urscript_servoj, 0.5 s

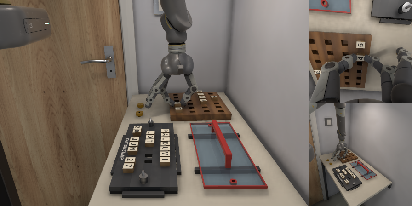R joints -6 56 17 105 -44 29 -127, 546 181 54, 1 0 -100, -98 18 -1, 18, tips 0 -22 175, 30 107 170, 0 20 177, -30 107 170. Torso joints 950. Camera 347 -590 354, 13 92 -36, 99 -16 -4
servoj([-0.1105, 0.9692, 0.2990, 1.8300, -0.7608, 0.4982, -2.2140])
rq_move(225)
set_thumb([0.000, -0.022, 0.175])
set_index([0.030, 0.107, 0.170])
set_middle([0.000, 0.020, 0.177])
set_ring([-0.030, 0.107, 0.170])
set_torso([0.950])

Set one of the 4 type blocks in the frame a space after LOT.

servoj([-0.0184, 0.8390, 0.3277, 1.9707, -0.7564, 0.4914, -2.2543])
rq_move(250)
set_thumb([0.000, -0.007, 0.169])
set_index([0.030, 0.100, 0.174])
set_middle([0.000, -0.002, 0.169])
set_ring([-0.030, 0.102, 0.173])
